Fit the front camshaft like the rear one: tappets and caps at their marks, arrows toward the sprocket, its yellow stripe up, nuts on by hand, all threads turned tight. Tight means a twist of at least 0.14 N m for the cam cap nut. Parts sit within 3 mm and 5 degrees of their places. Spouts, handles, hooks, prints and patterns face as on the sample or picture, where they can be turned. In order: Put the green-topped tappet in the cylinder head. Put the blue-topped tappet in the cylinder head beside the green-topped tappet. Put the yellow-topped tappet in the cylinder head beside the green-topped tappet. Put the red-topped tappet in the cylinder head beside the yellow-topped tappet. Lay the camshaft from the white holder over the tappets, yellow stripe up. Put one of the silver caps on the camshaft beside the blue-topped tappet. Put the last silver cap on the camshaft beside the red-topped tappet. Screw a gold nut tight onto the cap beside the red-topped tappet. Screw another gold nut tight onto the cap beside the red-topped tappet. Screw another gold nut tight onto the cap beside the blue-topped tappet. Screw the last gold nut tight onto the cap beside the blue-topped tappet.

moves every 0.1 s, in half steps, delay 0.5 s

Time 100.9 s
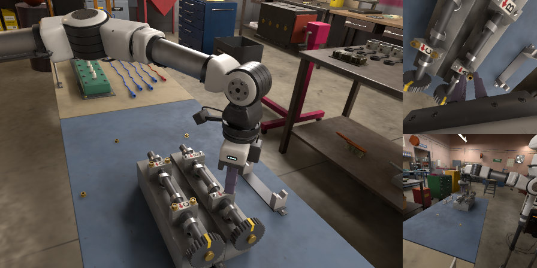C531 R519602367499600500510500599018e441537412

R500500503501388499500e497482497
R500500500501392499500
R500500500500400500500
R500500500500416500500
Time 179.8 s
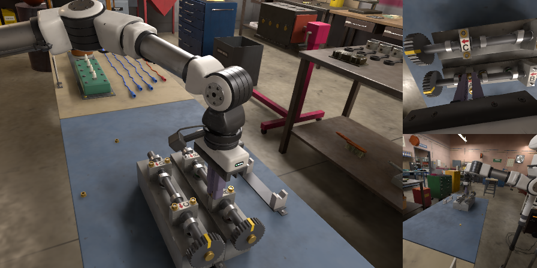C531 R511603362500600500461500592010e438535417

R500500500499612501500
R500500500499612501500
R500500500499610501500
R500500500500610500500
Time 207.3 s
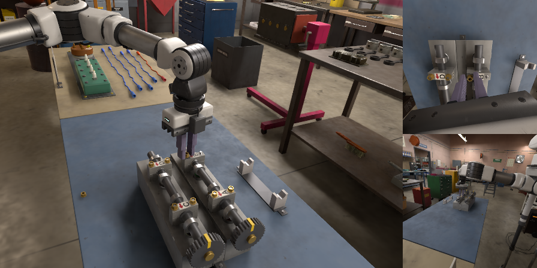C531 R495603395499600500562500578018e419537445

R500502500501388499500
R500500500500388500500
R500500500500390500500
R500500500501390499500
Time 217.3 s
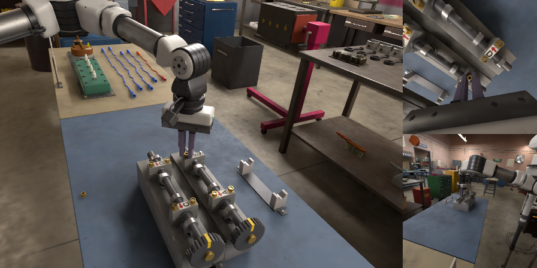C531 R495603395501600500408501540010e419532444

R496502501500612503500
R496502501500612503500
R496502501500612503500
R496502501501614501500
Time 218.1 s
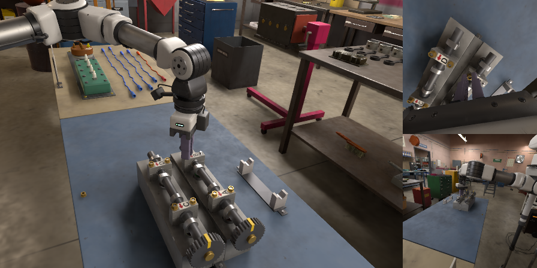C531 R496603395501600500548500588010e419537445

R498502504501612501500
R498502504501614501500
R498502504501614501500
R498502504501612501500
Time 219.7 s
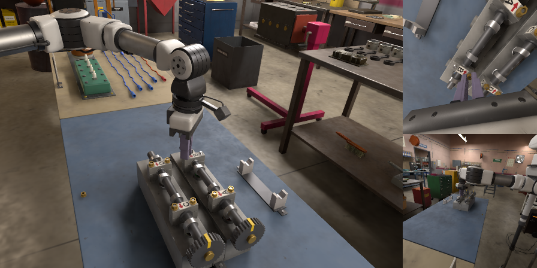C531 R495603395500600500472500404010e419543446

hold
R500500500500498500500
hold
R501498499500480500500e500504500
R501500499500446500500
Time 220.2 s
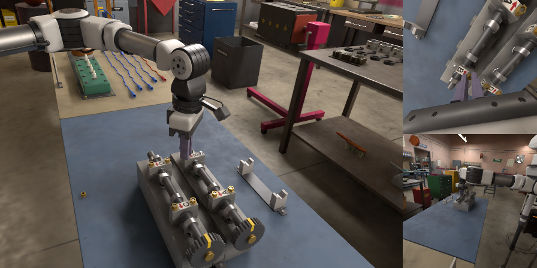C531 R495603395500600500471500404015e419543446

R500500500500418500500
R500500500501400499500
R500500500501392499500
R500500500500388500500
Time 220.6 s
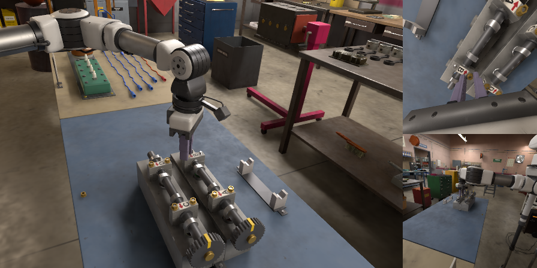C531 R495603396500600500477500403018e419544446

R500500500500388500500
R500500500500388500500
R500500500500388500500
R500500500500390500500e500500500
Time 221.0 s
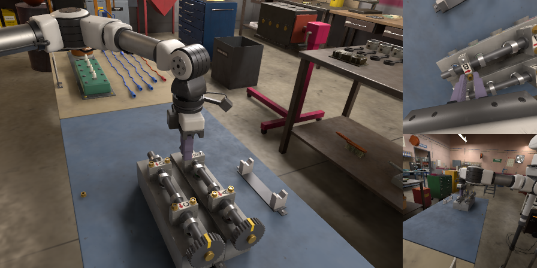C531 R495603395501600500546500411018e419542446

R500500500500390500500
R500500500501388499500
R500500500501388499500
R499500499500388500500
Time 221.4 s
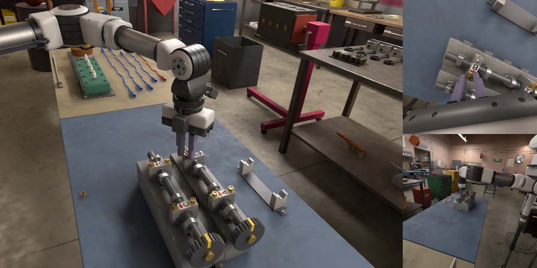C531 R495603396500600500597500475018e419540446

R499500501500388500500
R500500500501390499500
R500500500501390499500
R500500500500388500500
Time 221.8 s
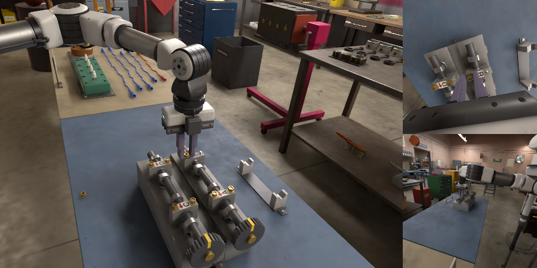C531 R495603395500600500584500555018e419539445

R500500500500388500500
R500500500500388500500
R500500500501388499500
R500500500501388499500
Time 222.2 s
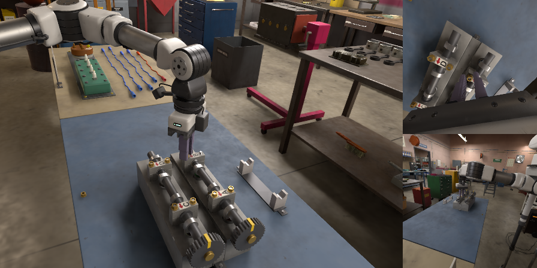C531 R495603395500600500516500599018e419537445

R500500500500390500500e497492500
R500500500500390500500
R500500500501394499500
R500500500501404499500
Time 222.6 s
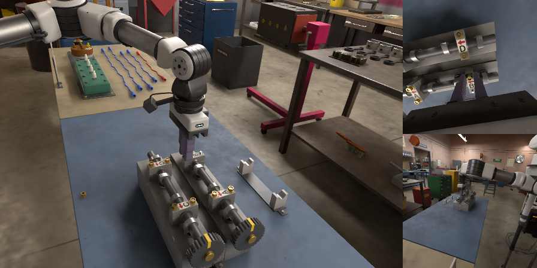C531 R495603395500600500437500578018e419534444

R500500500500432500500
R500500500500468500500
hold
hold
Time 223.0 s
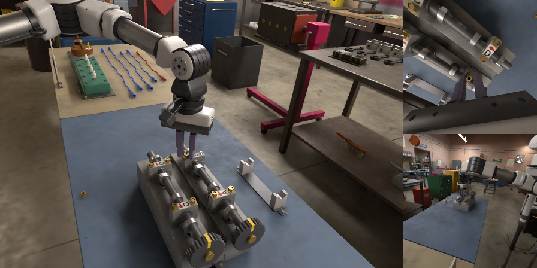C531 R495603395500600500400500507018e419531444

R500500500500500500483
hold
hold
hold
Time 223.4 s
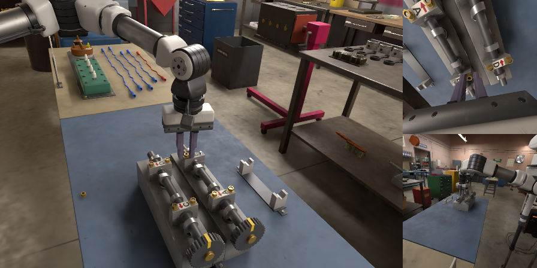C531 R495603395500600500403500476018e419530443

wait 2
R499502501499506501500
R499502501499536501500
R497502500500570500500
R497502500500594500500
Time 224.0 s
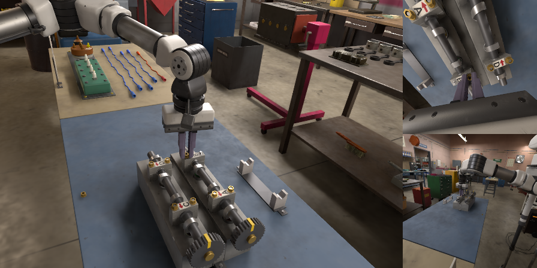C531 R495603395500600500403500476010e419530443

R497502500500606500500
R497502500500612503500
R497502500500612503500
R497502500500612503500
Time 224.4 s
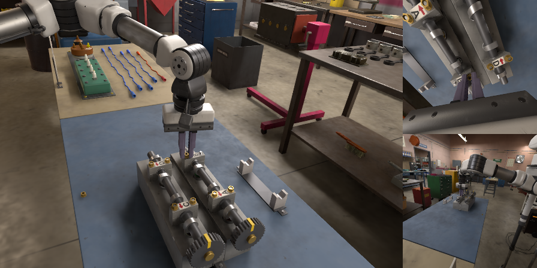C531 R495603395500600500400500494010e419531444

R497502500500614503500
R496502501500614503500
R496502501500612503500
R496502501500612503500
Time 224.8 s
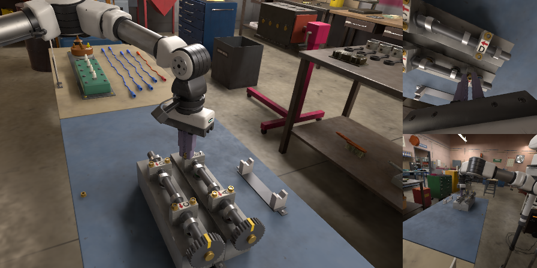C531 R495603395500600500425500566010e419534444

R496502501500614503500
R497502503500614503500
R497502503500612503500
R497502503501612501500
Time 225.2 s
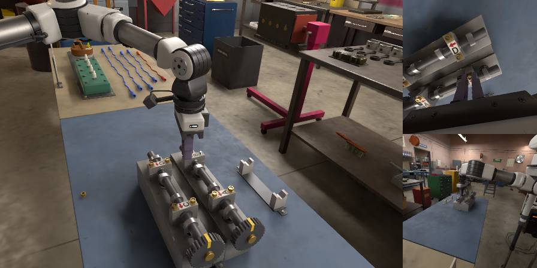C531 R495603395500600500498500600010e419537445

R497502503501614501500
R497502503501614501500
R498502504501612501500
R498502504501612501500
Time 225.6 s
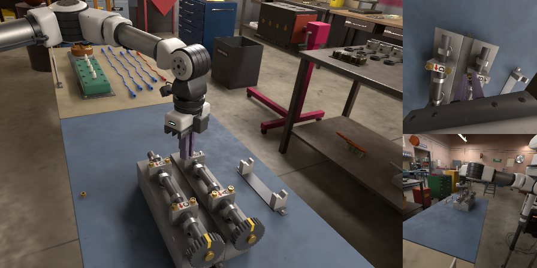C531 R495603395501600500573500568010e419539445

R498502504501612501500
R500502503501612501500
R500502503501612501500
R500502503501614501500
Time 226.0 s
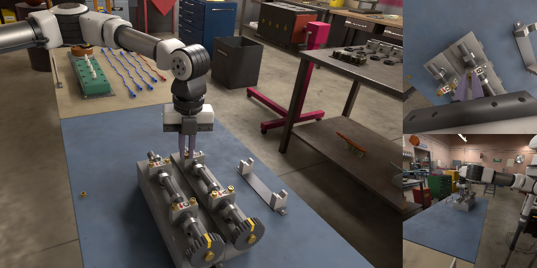C531 R495603395501600500600499491010e419541446

R500502503501610501500
R500502503501600501500
R500502503501586501500
R501502501501550501500
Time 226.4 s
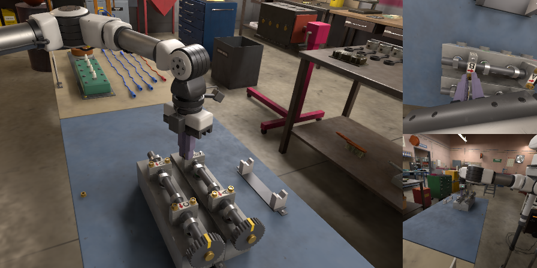C531 R495603395501600499561499420010e419542446

R500502500500518500500
hold
hold
R500502500500498500510
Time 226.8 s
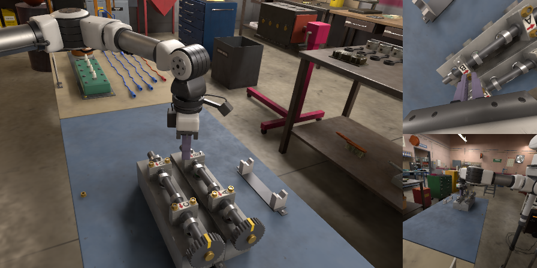C531 R495604395500600500487500401010e419543446

R500502500500498500508
hold
hold
hold
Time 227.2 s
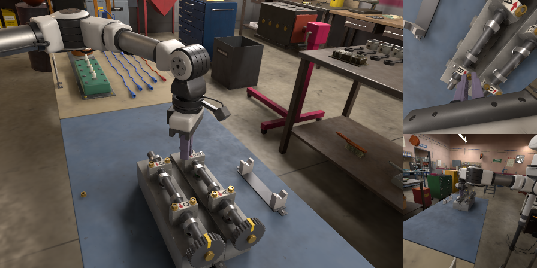C531 R495604395500600500472500404010e419543446

R500500500
R500498500500494500500
R500498500500464500500
R501500499500430500500e500504500
R500500500500408500500
R500500500500396500500
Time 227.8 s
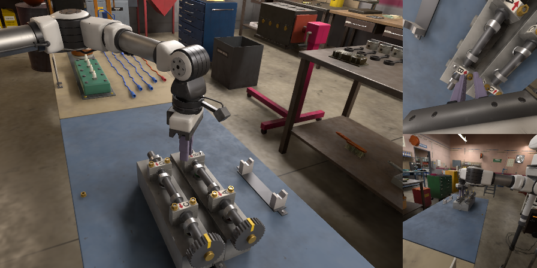C531 R495604395500600500472500404018e419544446

R500500500500390500500
R500500500500388500500
R500500500500388500500
R500500500501388501500
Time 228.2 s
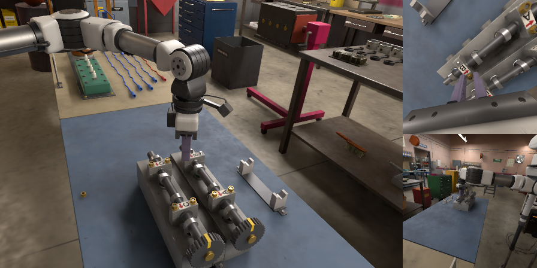C531 R495604395500600500517500401018e419544446

R500500500501388501500
R500500500501388499500
R500500500501390499500
R500500500500390500500e500500500
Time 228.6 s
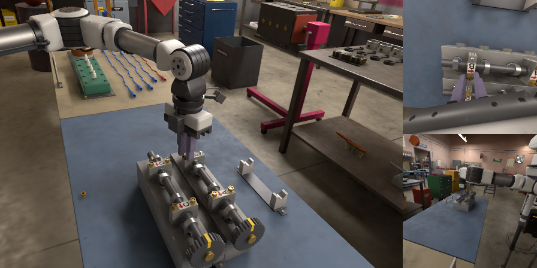C531 R495604395500600500584500446018e419542446

R500500500500388500500
R500500500501388499500
R500500500501388499500
R500500500500388500500
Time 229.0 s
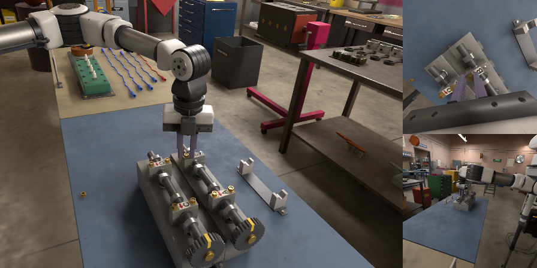C531 R495604395500600500597500526018e419540445

R500500500500388500500
R500500500501390499500
R500500500501390499500
R500500500500388500500
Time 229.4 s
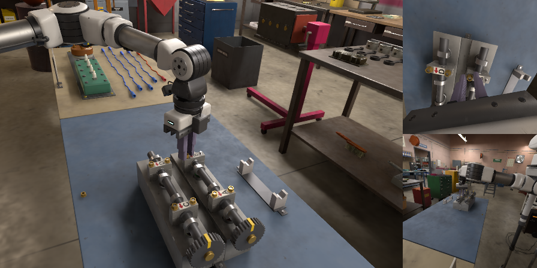C531 R495604395500600500545500589018e419539445

R500500500500388500500
R500500500501388499500
R499500501501388499500
R500500500500390500500
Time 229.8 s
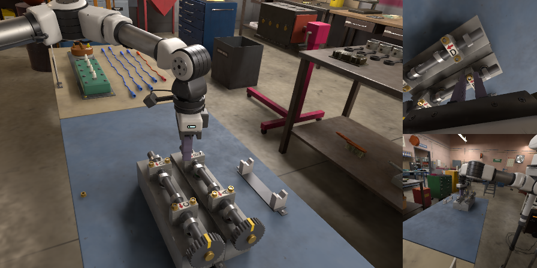C531 R495604395500600500464500593018e419536445

R500500500500400500500e500490497
R500500500500416500500
R500500500500450500500
R500500500500482500500
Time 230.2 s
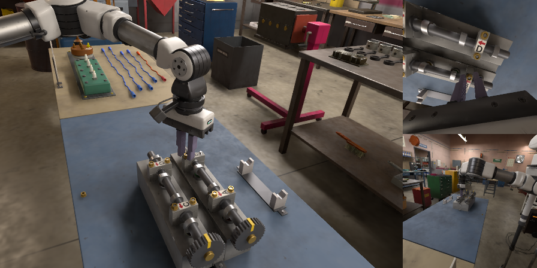C531 R495604395500600500407500536018e419533444

hold
hold
R500500500500500500483
hold
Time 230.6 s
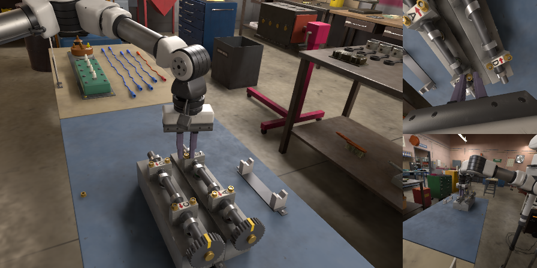C531 R495604395500600500403500477018e419531444

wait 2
R499502501500502500500
R499502501500506500500
R499502501500514500500
R497502500500552500500
